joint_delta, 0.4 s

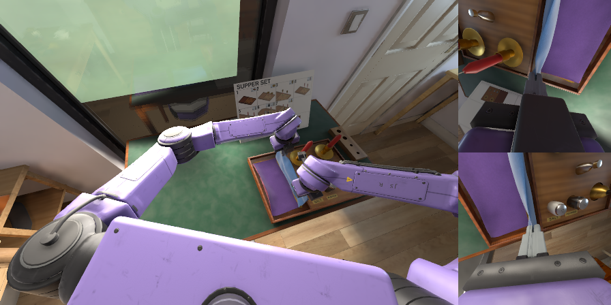R joints 109 61 55 141 40 103 24, 341 -235 129, 11 -26 -96, 41 -87 28, 2. L joints 72 -3 100 71 40 92 69, 505 -160 130, 13 -26 -96, -40 87 -29, 2. Torso joints 766. Base. Head 10 58. Camera 118 12 687, 52 9 -85, 17 -99 0

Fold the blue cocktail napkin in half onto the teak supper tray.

R444427515496461513576501 L463564498586480471531501 T501 B500500500 E500500
